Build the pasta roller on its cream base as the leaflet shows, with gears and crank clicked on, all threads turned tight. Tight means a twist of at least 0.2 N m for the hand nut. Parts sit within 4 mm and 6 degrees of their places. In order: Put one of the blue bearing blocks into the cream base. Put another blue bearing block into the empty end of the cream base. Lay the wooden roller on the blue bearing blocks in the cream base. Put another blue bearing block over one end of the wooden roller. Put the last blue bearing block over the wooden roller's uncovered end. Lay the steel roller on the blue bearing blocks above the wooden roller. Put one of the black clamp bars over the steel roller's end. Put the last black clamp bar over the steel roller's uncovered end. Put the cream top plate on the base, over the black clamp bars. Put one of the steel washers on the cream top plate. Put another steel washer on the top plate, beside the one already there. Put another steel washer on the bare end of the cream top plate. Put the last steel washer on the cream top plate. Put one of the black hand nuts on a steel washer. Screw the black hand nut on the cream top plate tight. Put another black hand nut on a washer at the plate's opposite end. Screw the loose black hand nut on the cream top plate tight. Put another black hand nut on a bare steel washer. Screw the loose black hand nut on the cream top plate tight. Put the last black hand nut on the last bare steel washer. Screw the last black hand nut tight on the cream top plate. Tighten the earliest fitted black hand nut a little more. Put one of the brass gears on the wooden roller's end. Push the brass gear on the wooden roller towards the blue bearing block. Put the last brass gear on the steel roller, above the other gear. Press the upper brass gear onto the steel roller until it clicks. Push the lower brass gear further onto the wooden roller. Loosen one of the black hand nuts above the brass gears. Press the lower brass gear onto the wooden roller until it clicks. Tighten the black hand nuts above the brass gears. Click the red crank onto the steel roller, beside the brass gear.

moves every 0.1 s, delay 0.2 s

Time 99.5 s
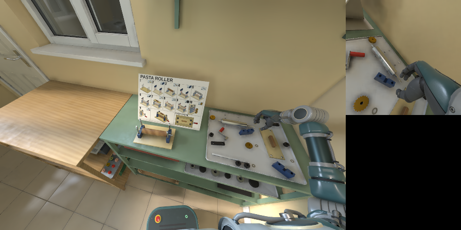C549 R621633346500600501491499600033t515523625i523571626m506571625r490540566l479539559e607607246 E497548

R476499495502499484500
R474499494502499482500
R477500495501499485500
R483500496501499489500
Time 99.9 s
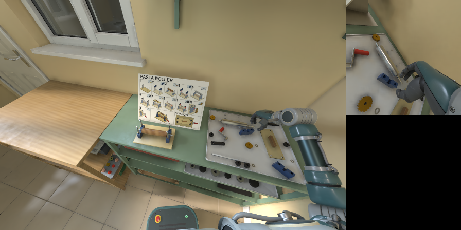C549 R614633345517598502490499599033t515523625i523571626m506571625r490540566l479539559e607608242 E497548

R491500498501500494500
R497499498500500498500
hold
hold
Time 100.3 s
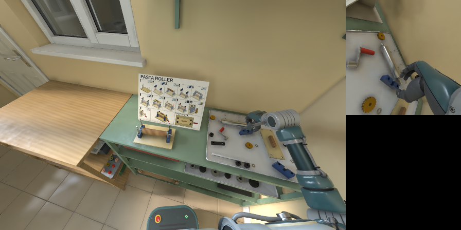C549 R609633344531595504489500599033t515523625i523571626m506571625r490540566l479539559e607609240 E497548

hold
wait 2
R496509502
R492519505
R492526506500501500500
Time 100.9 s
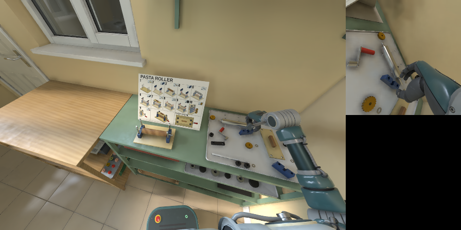C549 R609633344531595503489500599033t515523625i523571626m506571625r490540566l479539559e607609240 E497548

R493528505t500504500i500496500m500497500
R496526502t500509500i500490500m500491500
R498520500t500504500i500496500m500497500
R499511499t500507499i500496499m500497499r500500499
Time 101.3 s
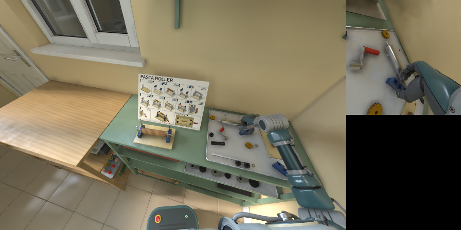C549 R607643346531595503490501599032t515524625i523570626m506571625r490540566l479539559e603613241 E497548

Rt500502500i500496500m500497500r501500500
Rt500504500i500495500m500495500r501500500
Rt500503500i500498500
Rt500504499i500498499m500499499r499500500
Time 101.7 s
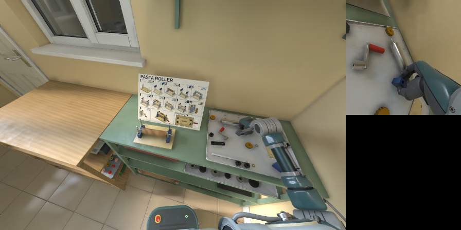C549 R606649346531595503490500599018t515531624i524563625m506565625r490540566l479539559e601615241 E497548

Rt501511496i499495498m500497498r499500498l500500498
Rt502517494i499491497m500493497r499500497
Rt502518494i498490497m500492497r500500497l501500497
R499497499r500500497
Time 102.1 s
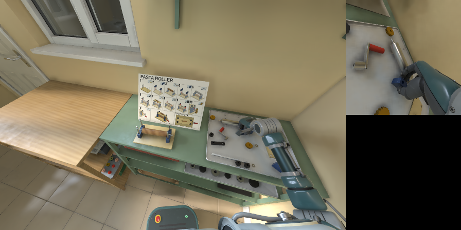C549 R606649346531595503490500599015t515532624i524561626m506562625r490540566l479539559e601615241 E497548

R499486499r500500497l501500498
R496474498500499500500r500500497l500500498
R481469497501494500500r500500497l500500498
R464470494500489500500e503496503
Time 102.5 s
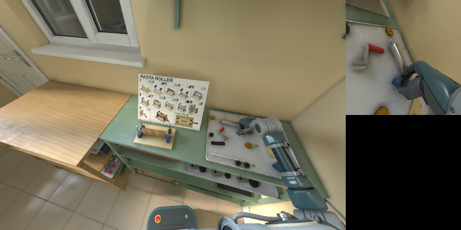C549 R606647346531595503490501599013t515533624i523561626m506562625r490540562l479539556e602615241 E497548

R451475492500486500500r500501497l500501498
R445479493500484500500
R443481493500483500500
R443481492499483500500r500501499l500501499
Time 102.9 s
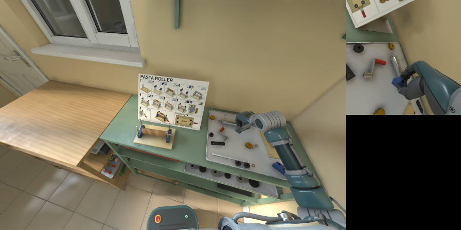C549 R593635345530595508476500597013t515533624i523561626m506562625r490540559l479540553e604613242 E497548

R444481492499483500500
R444481493500483500500
R444481493500483501500r499501499l500501499
R444481492500483501500
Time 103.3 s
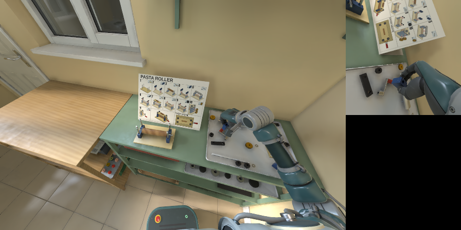C549 R569627342528595514453501588013t515533624i523561626m506562625r490541557l478541552e603612249 E497548

R444481492500483500500
R444482493500483500500e479505533
R443484493500483500500e475506534
R442486493500483501500e473505534
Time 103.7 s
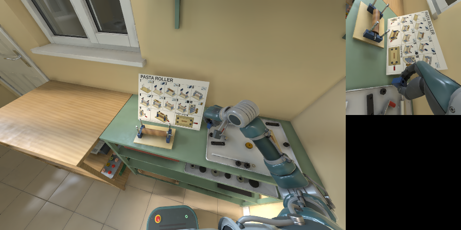C549 R545619339523595521432500573013t515533624i523561626m506562625r490542556l478542551e598612261 E497548

R442489493500482501500e471504533
R443493493500482500500e468504530
R442498493500482500500
R442501493500483500500
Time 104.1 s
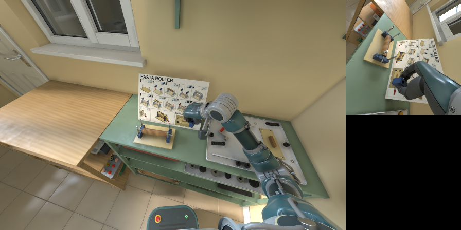C549 R520613337517595526415500553013t515533624i523561626m506562625r490542556l478542551e586615276 E497548

R445503493500483500500
R450505494500485501500
R465509495500490501500
R481512497500494501500
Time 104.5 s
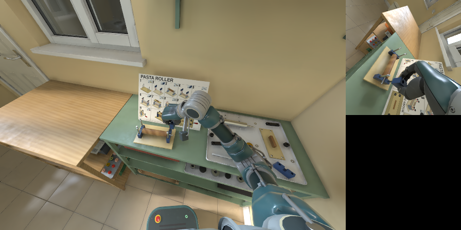C549 R495613334510595530404501529013t515533624i523561626m506562625r490542556l478542551e571616286 E497548

R493509498
hold
hold
hold
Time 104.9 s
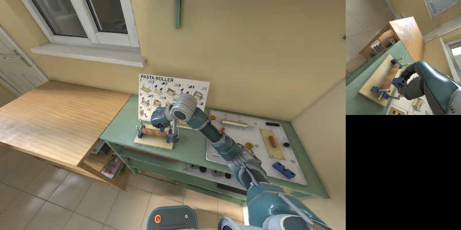C549 R485617333506595530402500519013t515533624i523561626m506562625r490542556l478542551e566617287 E497548

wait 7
R499500499
hold
hold
hold
R500500498
R503501498
R504501498501500501500
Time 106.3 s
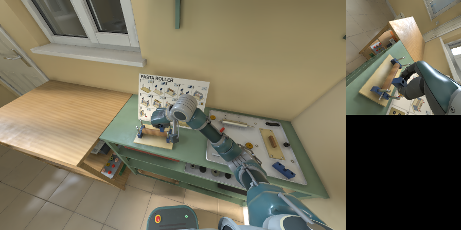C549 R485618333506595530402500519013t515533624i523561626m506562625r490542556l478542551e566618287 E497548

R505501497
R504500497
R504501498501500501500
R504501498
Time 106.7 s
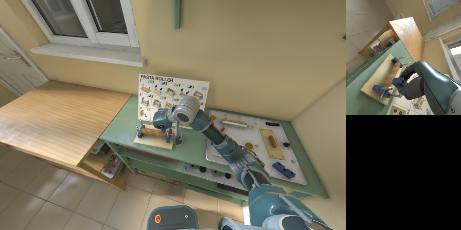C549 R487618332505595531402499519013t515533624i523561626m506562625r490542556l478542551e568618286 E497548

R505501497
R505501497500500501500
R504501498
R504501498501501501500
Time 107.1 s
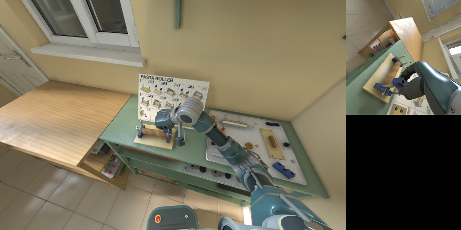C549 R490619332504595532402497519013t515533624i523561626m506562625r490542556l478542551e571619284 E497548

R504501498
R503502499
R500503502
R499504502
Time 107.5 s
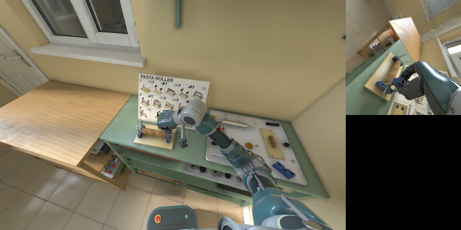C549 R492619332503594533402496520013t515533624i523561626m506562625r490542556l478542551e573619281 E497548

R498503500
R499505499
R499500500
hold
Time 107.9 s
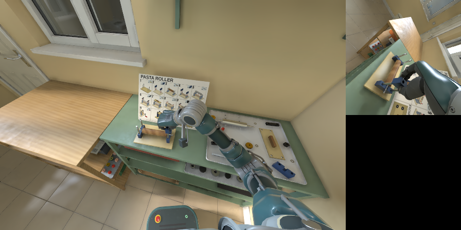C549 R492620333503594533402496520013t515533624i523561625m506562625r490542556l478542551e574619281 E497548

hold
hold
hold
hold
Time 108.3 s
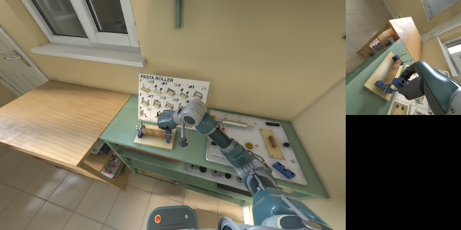C549 R492620333503595532402496520013t515533624i523561626m506562625r490542556l478542551e574619281 E497548

R494494500
R489490501
R485492501
R484496500
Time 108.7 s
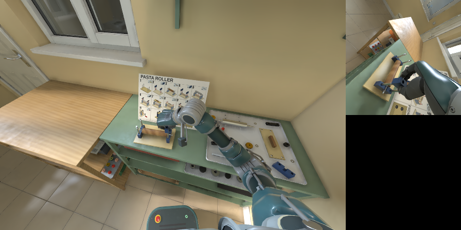C549 R490619333503594533402496520013t515533624i523561626m506562625r490542556l478542551e573619282 E497548

R489498500
hold
hold
hold
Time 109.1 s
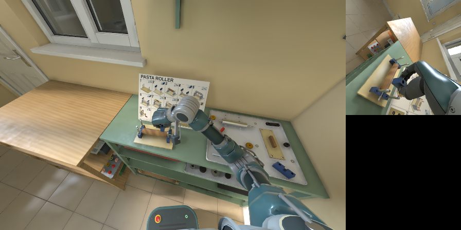C549 R486617333503595532402496520013t515533624i523561626m506562625r490542556l478542551e568618286 E497548

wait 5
R500500498
R502500498
R504501497
R505501497
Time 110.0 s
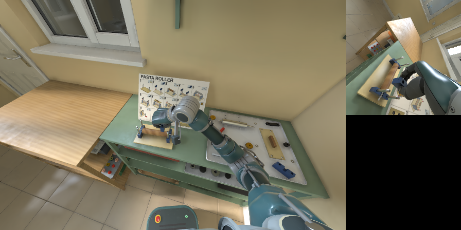C549 R486617333503595532402496520013t515533624i523561626m506562625r490542556l478542551e568618285 E497548

R505501497
R504501498
R504501498500499501500
R504501497t503516495i499490497m499492497r500501500
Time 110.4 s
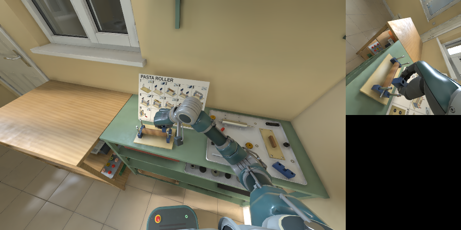C549 R488618332503595532402496520013t515533624i523561626m506562625r490542556l478542551e570618284 E497548

R505501497
R504501497
R504501497
R503502499
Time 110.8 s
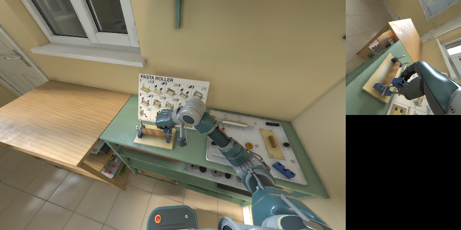C549 R490619332501595532402495519013t515533624i524561626m506561625r490543556l478542551e573619282 E497548

R501503502
R499503502
R498503501
R498503499
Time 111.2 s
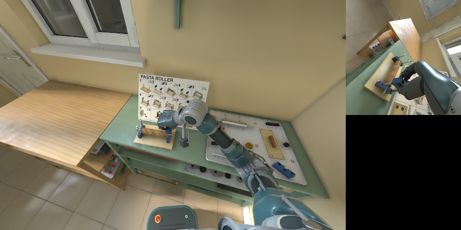C549 R492620332501595532402495519013t516533624i524561626m506561625r490543556l478542551e574619281 E497548

R499505498
R499500500
R499499500
hold
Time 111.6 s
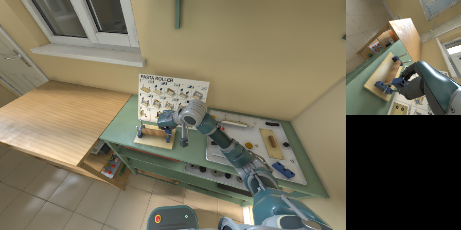C549 R492620333501594533402495519013t515533624i524561626m506561625r490543556l478542551e574619281 E497548

hold
hold
hold
Rt502517494m500494497
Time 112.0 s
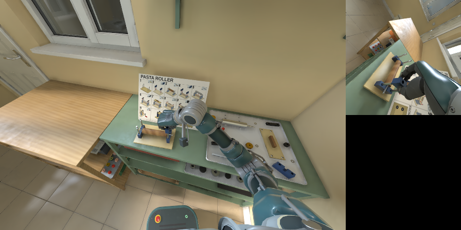C549 R492620333502595532402495519013t515533624i524561626m506561625r490543556l478542551e574619281 E497548

R499501499
hold
R499501499
R499501499
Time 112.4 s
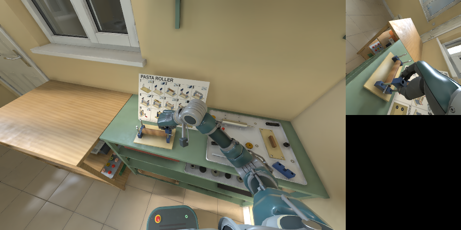C549 R492620333501595532402495519013t515533624i524561626m506561625r490543556l478542551e574619281 E497548

R499502499
R499502499
hold
R499501499
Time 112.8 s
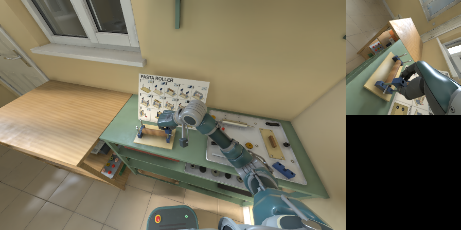C549 R492621333502595532402495519013t515533624i524561626m506561625r490543556l478542551e574619281 E497548

R499502499
hold
R499501499
R499501499
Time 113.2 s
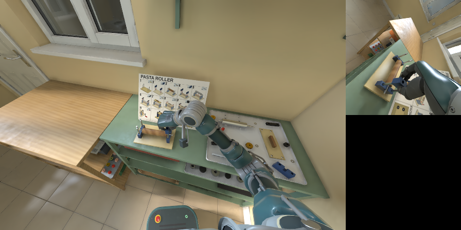C549 R492622333502595532402495519013t515533624i524561626m506561625r490543556l478542551e574619280 E497548

R499502499
R499502499
hold
R499501498
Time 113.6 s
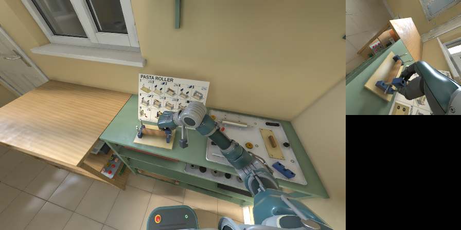C549 R492623333502595532402495519013t515533624i524561626m506561625r490543556l478542551e575620280 E497548

R499502498
hold
R499501499
R499501499
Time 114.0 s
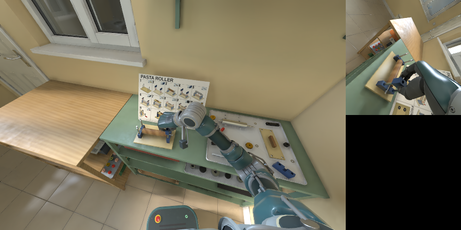C549 R492624333502595533402495519013t515533624i524561626m506562625r490543556l478542551e575620279 E497548

R499502499
hold
R499501499
R499501499
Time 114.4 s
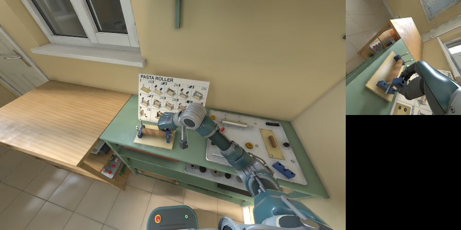C549 R492624333502595532402495519013t515533624i524561626m506562625r490543556l478542551e575620279 E497548

R499502499
hold
hold
hold
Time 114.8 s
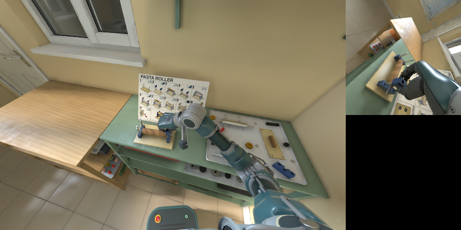C549 R492625333502595533402495519013t515533624i524561626m506561625r490543556l478542551e575620279 E497548

R499501499
hold
R499501499
R499501499
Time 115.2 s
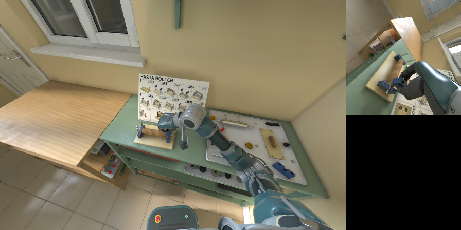C549 R492625333502595532402495519013t515533624i524561626m506562625r490543556l478542551e575620278 E497548

R499502499
hold
R499501498
R499501498
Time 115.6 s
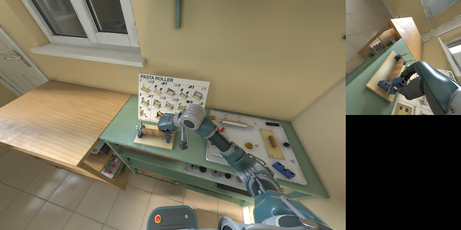C549 R492626333502595532402495519013t515533624i524561626m506562625r490543556l478542551e575621278 E497548

R499502499
hold
R499501499
R499501499
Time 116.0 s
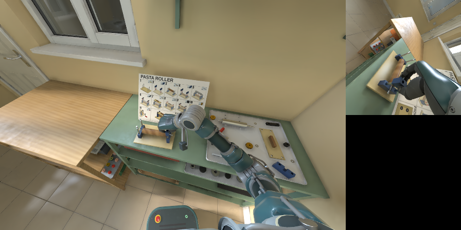C549 R492627333502595532402495519013t515533624i524561626m506562625r490543556l478542551e575621277 E497548

R499501499
R499501499
R499501498
R499502498
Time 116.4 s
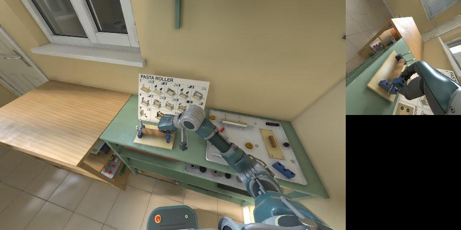C549 R492628333502595532402495519013t515533624i524561626m506562625r490543556l478542551e575621277 E497548

hold
R499502499
hold
R499501498
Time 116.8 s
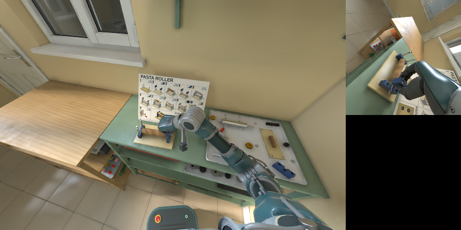C549 R492629333502595533402495519013t515533624i524561626m506562625r490543556l478542551e576621276 E497548

R499501498
R498502499
R498502499
R499501498
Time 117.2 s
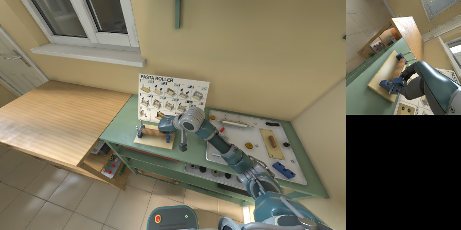C549 R492629333502595533402495519013t515533624i524561626m506562625r490543556l478542551e576621276 E497548

R499501498i499489496m500494498
hold
hold
R499501498
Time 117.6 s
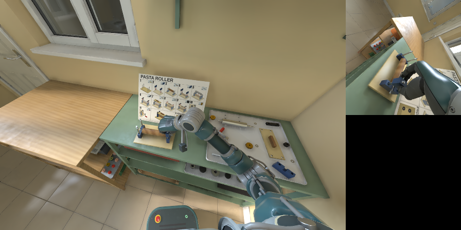C549 R492630333502595533402495519013t515533624i524561626m506562625r490543556l478542551e576622276 E497548

hold
hold
R498500499
R498501499
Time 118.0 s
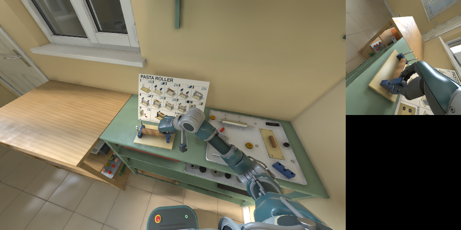C549 R492630333502594533402495520013t515533624i525560625m506562625r490543556l478542551e576622275 E497548

hold
hold
R499500498
R499501498
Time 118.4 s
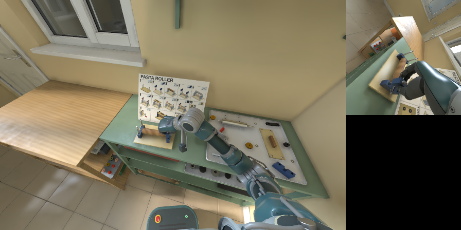C549 R492631333502595533402495520013t515533624i525560625m506561625r490543556l478542551e576622276 E497548

hold
Rt504517494
hold
R499501498
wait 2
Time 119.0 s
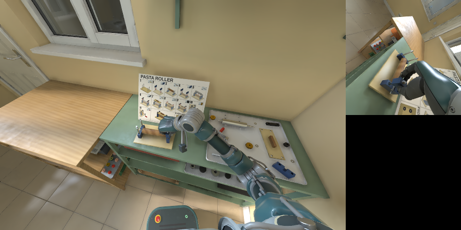C549 R492631333502595533402495520013t515533624i525560625m506561625r490543556l478542551e576622275 E497548

R498500498500500500500
hold
R499501498
hold
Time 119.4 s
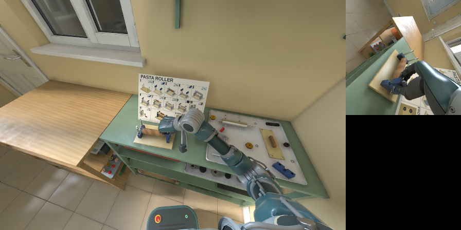C549 R492631333502594533402495520013t515533624i525560625m506561625r490543556l478542551e576622275 E497548

hold
hold
R499501498
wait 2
R499501498
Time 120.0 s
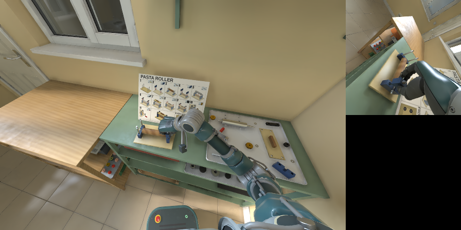C549 R492632333502594533402495520013t515533624i525560625m506561625r490543556l478542551e576622275 E497548

hold
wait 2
R499501498
hold
R499501498
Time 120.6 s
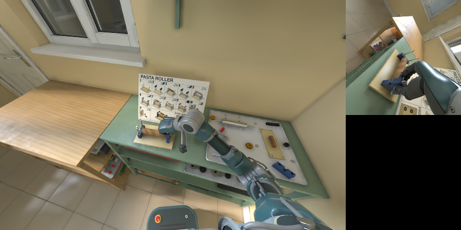C549 R492632333502594533402495520013t515533624i525560625m506561625r490543556l478542551e576622275 E497548

hold
R499501498
hold
R499501498
hold
R499501498
hold
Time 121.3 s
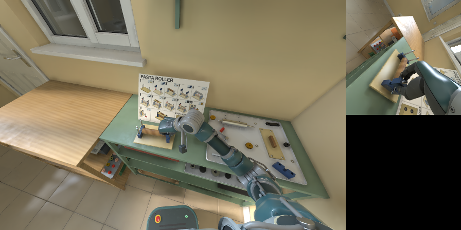C549 R492633333502594533402495520013t515533624i525560625m506561625r490543556l478542551e576622274 E497548

R499501498
hold
R499501498
hold
R499501498
hold
R499501498
hold
R499501498
hold
R499501498
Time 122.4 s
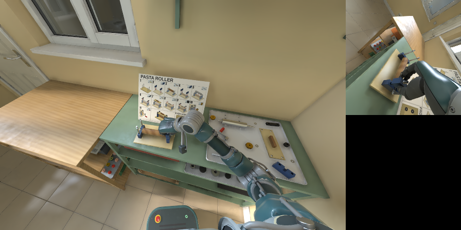C549 R492633333502594533402495520013t515533624i525560625m506561625r490543556l478542551e576623274 E497548

Rt505517494m499495498
R499501498
hold
R499501498i497489495
R499501498
R499501498
hold
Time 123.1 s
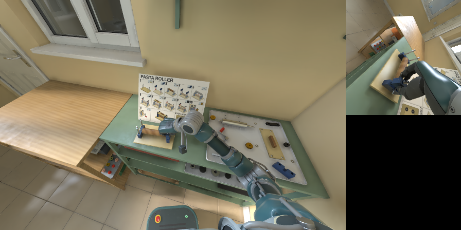C549 R492634333502594533402495520013t516533624i524560625m505561625r490543556l478542551e576623274 E497548

R499501498
hold
R499501498
hold
R499501499
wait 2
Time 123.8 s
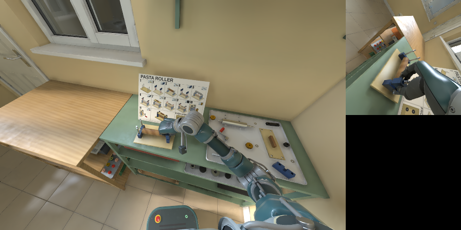C549 R492634333502594533402495520013t516533624i524560625m505561625r490543556l478542551e576623273 E497548

R499501498
hold
hold
hold
hold
